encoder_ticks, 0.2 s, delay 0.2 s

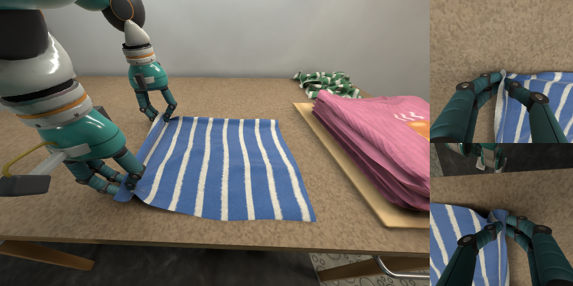R joints 106 -18 -98 66 98 -67 -11, 238 242 818, 3 -4 -100, -41 91 -5, 1, tips 0 -5 146, 12 14 147, -12 11 148. L joints 84 73 -104 99 -87 52 -26, 438 330 819, 3 -5 -100, 39 -92 5, 0, tips 0 9 145, 12 -7 146, -12 -6 147. Torso joints 488. Base. Head 26 43. Camera 182 36 1051, 66 32 -68, 44 -90 0
3249,1848,933,2799,3164,1285,1918,1,0,-5,146,12,14,147,-12,11,148,3006,2874,860,3177,1062,2642,1757,0,0,9,145,12,-7,146,-12,-6,147,488,0,0,2048,2342,2538

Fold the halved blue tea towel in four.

3265,1884,958,2843,3165,1283,1934,0,0,13,136,12,0,142,-12,-5,141,3036,2879,864,3192,1068,2687,1778,0,0,-8,136,12,5,141,-12,9,140,488,0,0,2048,2341,2538
